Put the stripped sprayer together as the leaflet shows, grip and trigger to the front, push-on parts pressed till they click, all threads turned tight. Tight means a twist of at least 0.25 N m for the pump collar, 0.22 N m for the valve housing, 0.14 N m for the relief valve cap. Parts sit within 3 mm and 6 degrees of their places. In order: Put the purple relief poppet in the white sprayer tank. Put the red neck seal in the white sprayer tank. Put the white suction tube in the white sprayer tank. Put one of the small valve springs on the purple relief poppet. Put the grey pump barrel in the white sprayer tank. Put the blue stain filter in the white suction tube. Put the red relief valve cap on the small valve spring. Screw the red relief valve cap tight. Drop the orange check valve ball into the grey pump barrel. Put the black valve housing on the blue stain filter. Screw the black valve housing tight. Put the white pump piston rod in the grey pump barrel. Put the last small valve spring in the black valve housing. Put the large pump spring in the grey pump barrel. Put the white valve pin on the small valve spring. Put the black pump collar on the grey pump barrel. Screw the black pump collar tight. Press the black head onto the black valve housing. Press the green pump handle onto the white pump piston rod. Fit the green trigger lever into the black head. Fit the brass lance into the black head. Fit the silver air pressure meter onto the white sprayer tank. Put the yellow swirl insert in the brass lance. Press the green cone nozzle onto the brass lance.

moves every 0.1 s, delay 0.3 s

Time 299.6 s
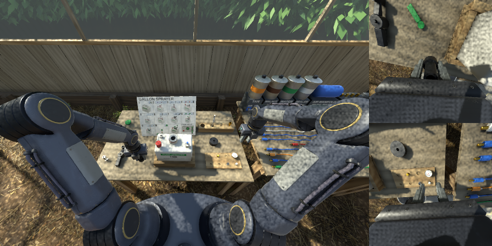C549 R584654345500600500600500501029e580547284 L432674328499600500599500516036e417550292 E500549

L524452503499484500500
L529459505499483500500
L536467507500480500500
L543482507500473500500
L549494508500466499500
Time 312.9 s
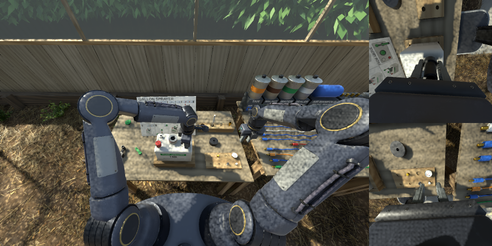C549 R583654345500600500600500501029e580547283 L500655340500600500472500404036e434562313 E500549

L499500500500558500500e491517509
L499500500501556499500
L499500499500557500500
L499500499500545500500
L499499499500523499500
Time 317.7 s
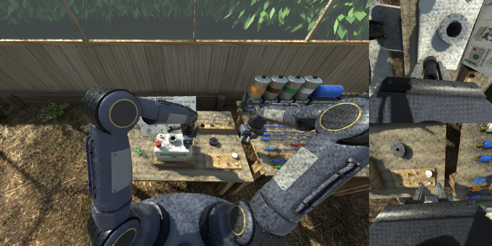C549 R583655345500600500600500501029e580547284 L500655340500600500497500600036e457547296 E500549

L499500499500556500500
L499500499500558500500
L499500499501558500500
L499500499501557500500
L499500499500557500500e484511513
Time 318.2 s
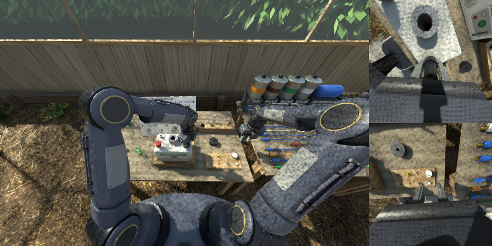C549 R583654345500600500600500501029e580547284 L500655340500600500565500576036e452549300 E500549

L499500499500556500500
L499500499500558500500
L499500499500558500500
L499500499500558500500
L499500499500558500500
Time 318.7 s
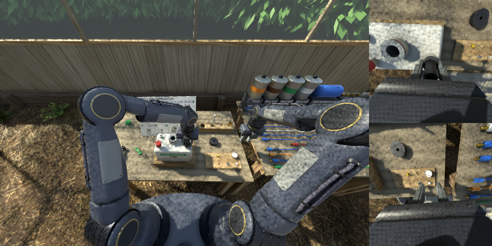C549 R583654345500600500600500501029e580547283 L500655340500600500598500482036e444553305 E500549

L499500499501556500500e487514511
L499500499501557499500
L499500499500557500500
L499500499500557500500
L499500499500556500500
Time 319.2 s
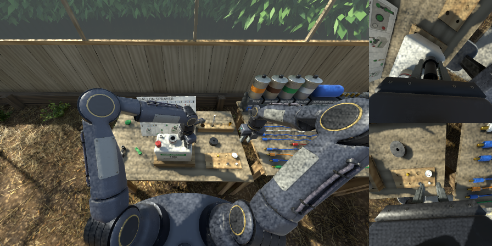C549 R583654345500600500600500501029e580546283 L500655340500600500533500406036e437559310 E500549

L499500499501557500500
L499500499501557500500e490516510
L499500499501558500500
L499500499500557500500
L499500499500557500500
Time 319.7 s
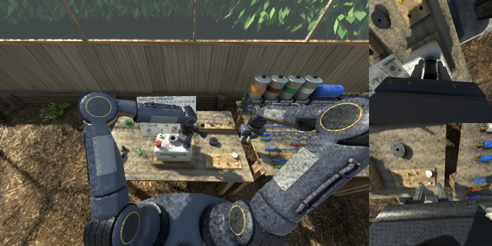C549 R583654345500600500600500501029e580546283 L500655339500600500435500424036e432565315 E500549

L499500499501558499500e492516508
L499500499501544499500
L499500499500522499500
hold
hold
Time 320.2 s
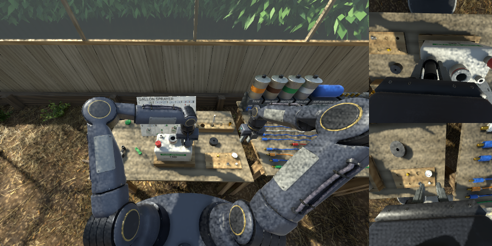C549 R583654345500600500600500501029e580547283 L500655340500600500401500516036e428574319 E500549

hold
L499500499500499499511
hold
hold
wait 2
L500499499500500500500
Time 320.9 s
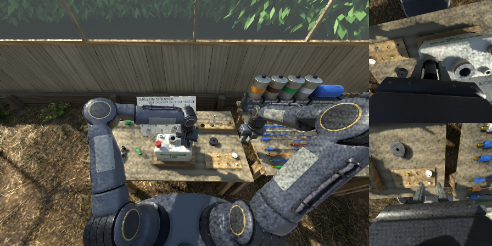C549 R583654345500600500600500501029e580547283 L500655340500600500404500527037e427575320 E500549

L500499499500488500500
L500499499500465500500
L499499499500449500500e505489495
L500499499500443500500
L499500499500442500500
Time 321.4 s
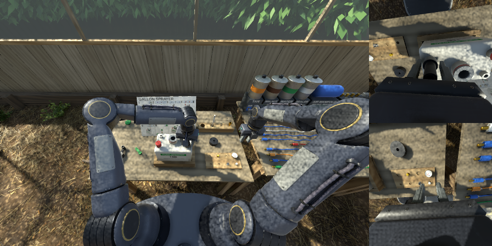C549 R583654345500600500600500501029e580547283 L500656340500600500401500515047e427575320 E500549

L500499499500442500500
L499499499500443499500e507488493
L499499499500443499500
L499500499500443500500
L500499499500442500500
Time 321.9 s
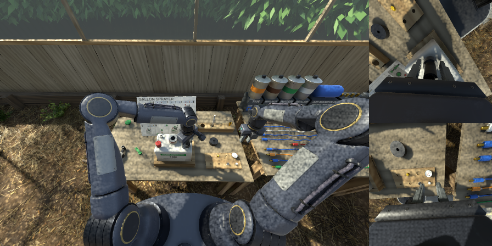C549 R583655345500600500600500501029e580547284 L500656340500600500437500423047e431567316 E500549

L500499499500442500500
L499499499499444500500e509491493
L499499500499443500500
L499499499500443500500
L500499499500444500500
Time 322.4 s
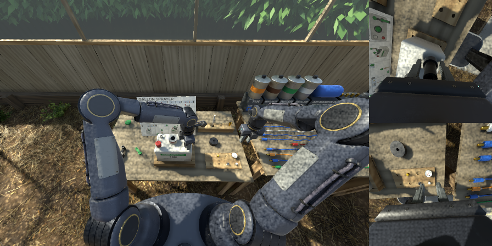C549 R583655345500600500600500501029e580547284 L500656339500600500535500406047e437560311 E500549

L499499499500444500500
L499500499500442500500e511492491
L499500499500443500500
L499499499500442499500
L500498499500443500500
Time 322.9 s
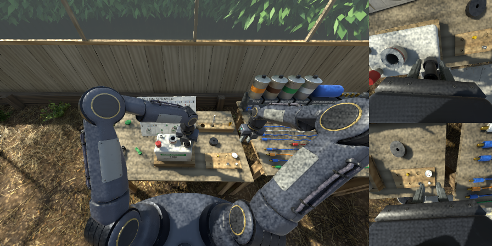C549 R583654345500600500600500501029e580547284 L500656340500600500599500483047e443554306 E500549

L500499499500444500500
L499500499500443500500
L499500499500442500500e513494492
L499499499500443500500
L499499499500455500460
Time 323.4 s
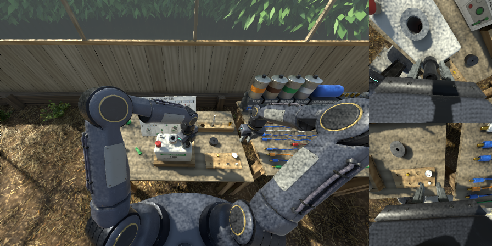C549 R583654345500600500600500501029e580546283 L500655340500600500564500577047e450550301 E500549

L499499499500478500460
L499500499500494500460
L499500499500500500460
hold
hold
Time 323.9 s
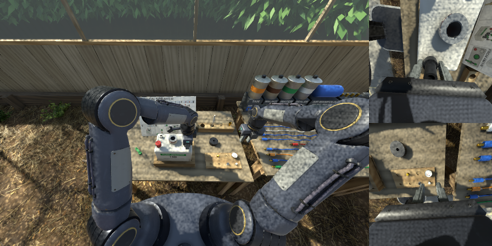C549 R583654345500600500600500501029e580547284 L500655340500600500497500600036e456547297 E500549

L499500499501513500500
L499500499501535500500
L499501499500550500500
L499501499500556500500
L499500499501558499500e482509512
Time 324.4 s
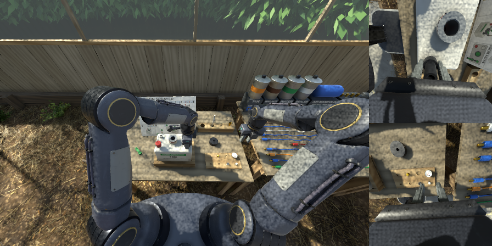C549 R583654345500600500600500501029e580547284 L500656340500600500511500599036e456548297 E500549

L499500499501558499500
L499500499501558499500
L499500499500558499500
L499500499500558499500
L499500499500556499500e485511512
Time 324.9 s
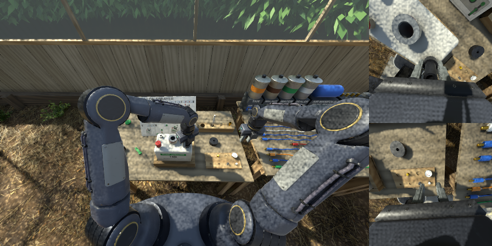C549 R583654345500600500600500501029e580547283 L500655339500600500590500543036e448551302 E500549

L499500499500557499500
L499500499500558499500
L499500499500557499500
L499500499500557499500e486514511
L499500499500557499500
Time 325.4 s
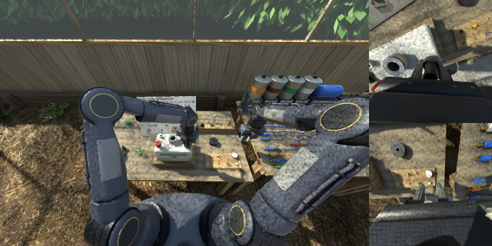C549 R583654345500600500600500501029e580547283 L500656340500600500582500443036e441556308 E500549

L499500499500558500500
L499500499500558500500
L499500499500557500500e488516511
L499500499500557500500
L499500499500558500500
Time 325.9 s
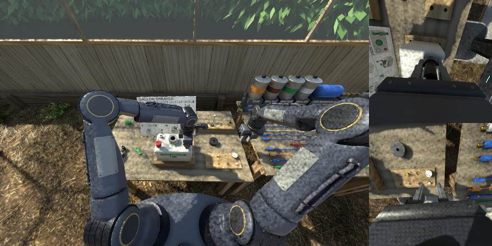C549 R583654345500600500600500501029e580547283 L500656340500600500492500400036e435562313 E500549

L499500499500556500500
L499500499500558500500
L500500499501560500500e491517509
L499500499501559500500
L499500498500548500500
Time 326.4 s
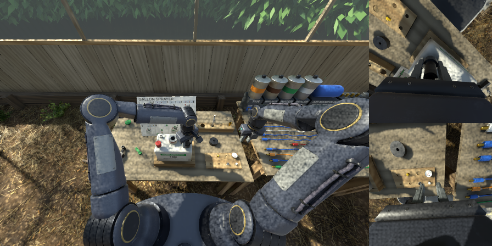C549 R583654345500600500600500501029e580547283 L500656340500600500411500455037e430569317 E500549

L499500498500525500500
L499500499500509499500
hold
hold
L499500499500501500511
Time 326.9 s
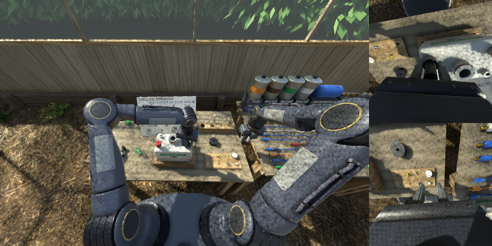C549 R583655345500600500600500501029e580547284 L500656340500600500403500525036e427575320 E500549

hold
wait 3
L499500499500501500500
hold
L500499499
hold
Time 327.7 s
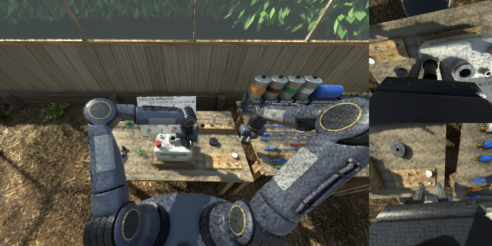C549 R583654345500600500600500501029e580547284 L500656340500600500404500527047e427576320 E500549

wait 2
R489499518502501500503 L499484499
R478498538504501500500 L499469499
R472498547505500500500 L499463500
R473498547505500500500 L496464499500497500500e495488490
R474498545505500500500 L482469499500484500500
R473497546506500500500 L467476500500470500500
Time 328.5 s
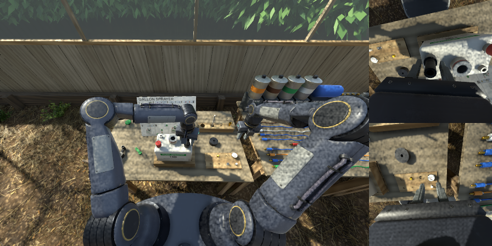C549 R579654353500600503600500500029e578548288 L500650340500600500404500527047e427573319 E500549

R472497546506501500500 L458486501500464500500
R472498547506501500500 L456494500500463500500
R473498547505500500500 L455502501499461500500
R475498545505500500500 L455507501499459500500e477489475
R476500543505501500500 L452509501500457500500e479490473
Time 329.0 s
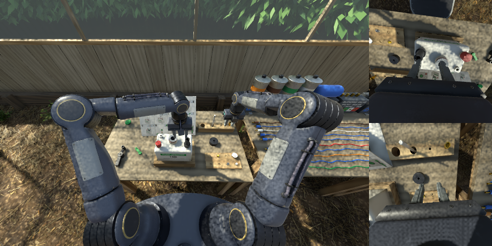C549 R566653377500599512600500500032e572556303 L489636340500600501400500492047e418563308 E500549

R478501537505501500500 L451510500500456500500e482489472
R488501521504500500500 L452509500500457500500e487490474
R495500509 L451509500500456500500
L452509500500457500500
L452510501499456500500
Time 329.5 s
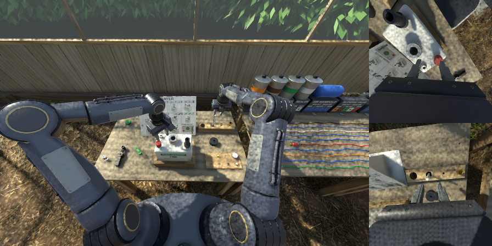C549 R553653400501598519600500499032e562568316 L465639341501600500433501426047e407556293 E500549

L452510501499457501500
L452509501500458501500
L452509501500457500500
L452509501500456500500
L453509501500457500500
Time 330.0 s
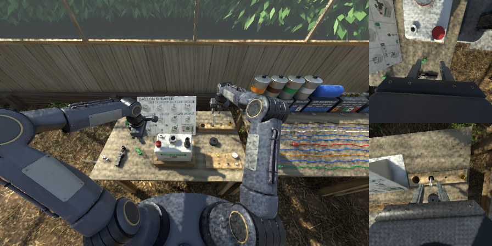C549 R551654403500598521600500499032e561569317 L439645341501600500507500400047e403551281 E500549

L453509500500458500500e492504497
L452510500500457500500
L452510501500457501500
L452510501499456501500
L456508500500459500500
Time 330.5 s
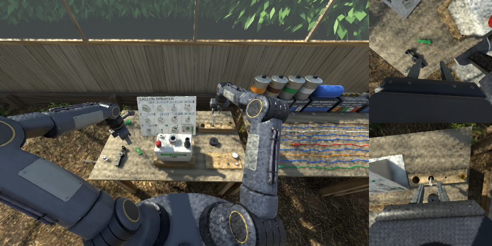C549 R551654403500598521600500499032e561569317 L413650342501600500576499436047e400551276 E500549

L473505500500475500500
hold
L500499499
hold
hold
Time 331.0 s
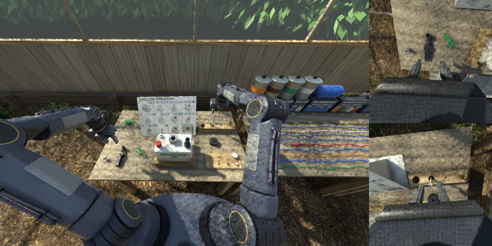C549 R551654403500598521600500499032e562569317 L391655343501600500600499500047e397554277 E500549

hold
L502499499
L503499499
hold
hold
